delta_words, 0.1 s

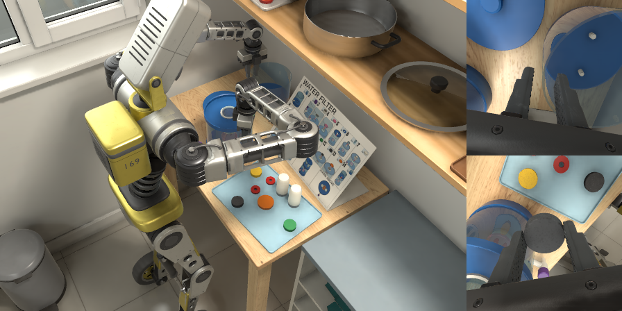R 43 1148 1091, 0 100 -1, -19 -1 -98, 43. L 74 1204 1494, 0 100 0, 89 0 46, 25. Base. Camera 2134, 0 75 66, 100 0 0

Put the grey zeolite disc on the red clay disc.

R left 16 up 17 away 49 tipaway 0 close 10 L right 0 B500500500
